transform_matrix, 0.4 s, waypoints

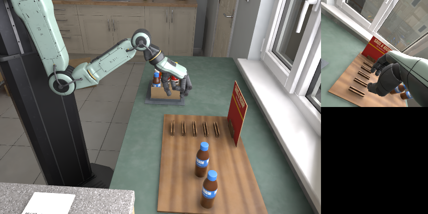R 387 370 981, 3 3 -100, 77 63 5, 35, tips 19 29 148, 31 83 150, 8 83 150, -14 48 80. Base. Camera 944 -266 1467, -59 58 -55, 70 72 1
matrix: -0.636 0.771 0.031 0.387 0.772 0.635 0.035 0.370 0.007 0.046 -0.999 0.981; gripper: 0.035; thumb: 0.019 0.029 0.148; index: 0.031 0.083 0.150; middle: 0.008 0.083 0.150; ring: -0.014 0.048 0.080
base: 0.000 0.000 0.000

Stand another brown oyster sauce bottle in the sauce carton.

matrix: -0.629 0.776 0.044 0.518 0.778 0.628 0.034 0.304 -0.001 0.056 -0.998 0.981; gripper: 0.036; index: 0.031 0.082 0.150
